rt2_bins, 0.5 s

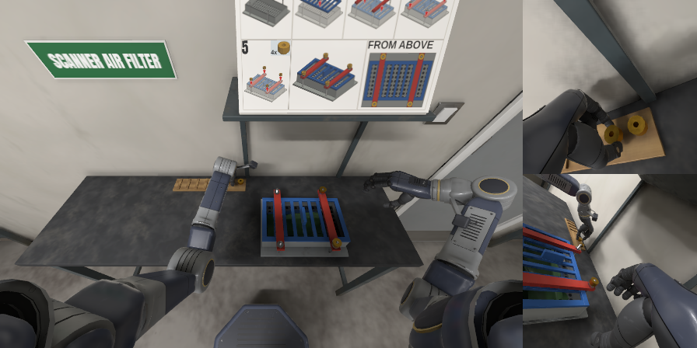R 453 -378 181, 21 31 -93, 53 76 38, 65, tips 15 7 124, 21 86 126, 4 87 125, -12 87 122, -28 89 109. L 640 133 33, 0 0 -100, -97 -26 0, 10, tips 15 -30 124, 15 -66 125, 7 -45 63, -10 -42 56, -22 -42 51. Base. Head 0 49. Camera 112 -1 685, 66 0 -75, 0 -100 0

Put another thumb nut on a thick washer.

0 128 128 128 128 128 128 84 128 128 128 128 128 128 128 128 128 128 128 128 128 128 128 113 122 158 128 128 116 255 128 128 128 128 128 128 128 128 128 127 127 127 128 128 128 128 128 128 128 128
